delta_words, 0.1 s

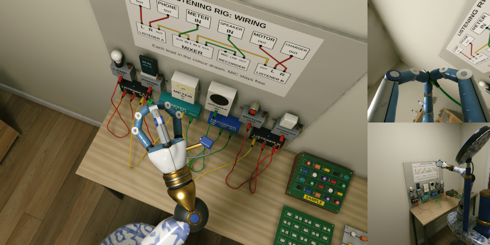R -63 589 282, -35 -37 86, -13 93 34, 7, tips 0 -9 130, 12 5 133, -11 5 133. Base. Camera 1282, 1 93 38, 100 -1 0

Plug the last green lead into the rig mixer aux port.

R up 11 tipaway 0 close 7t500500501i489497492m510499493
